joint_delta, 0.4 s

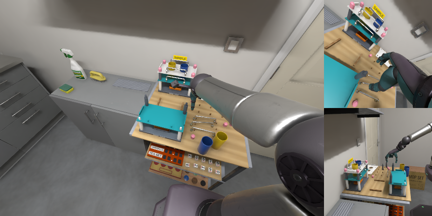R joints -37 7 -14 109 -29 31 43, 511 150 1043, 5 -4 -100, 100 0 5, 73, tips 15 3 125, 24 91 125, 6 91 125, -10 41 64, -21 40 58. Torso joints 634. Base. Camera 16 177 1517, 64 19 -75, 28 -96 0

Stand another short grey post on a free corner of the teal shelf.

R722576542474729393169501t500501500i500500500m499500500r500500502l500500502 B500500500
